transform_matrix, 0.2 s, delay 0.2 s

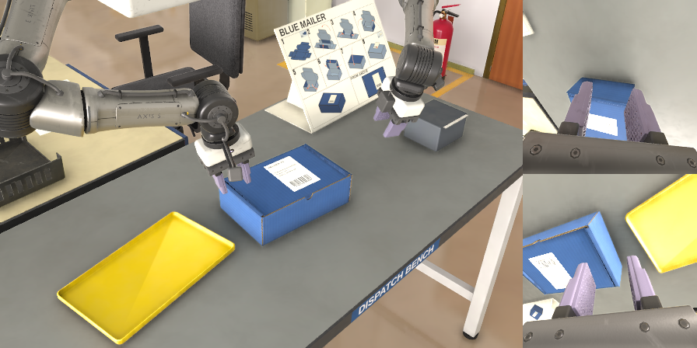R 418 -137 1002, 0 18 -98, -22 -96 -17, 40. L 470 255 1002, -35 2 -94, 89 -30 -34, 40. Base. Camera 1162 -639 1648, -65 50 -58, 62 78 -2
right matrix: 0.975 -0.220 0.005 0.418 -0.218 -0.960 0.177 -0.137 -0.034 -0.174 -0.984 1.002; gripper: 0.040
left matrix: 0.291 0.892 -0.347 0.470 0.953 -0.303 0.019 0.255 -0.088 -0.337 -0.938 1.002; gripper: 0.040
base: 0.000 0.000 0.000

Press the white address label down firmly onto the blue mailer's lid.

done
